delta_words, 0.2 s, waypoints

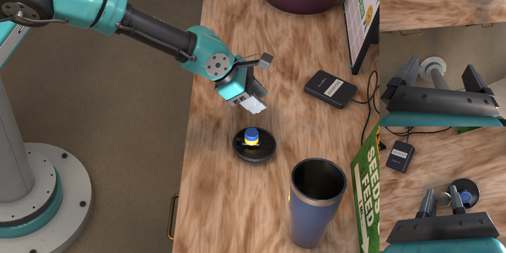R 136 970 950, 67 74 -10, -15 0 -99, 31. L -93 814 1327, 19 91 -37, -36 -29 -89, 94. Camera 1837, -1 74 67, 100 2 0

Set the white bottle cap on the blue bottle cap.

R left 31 up 1 near 31 cw 2 close 3 L right 0
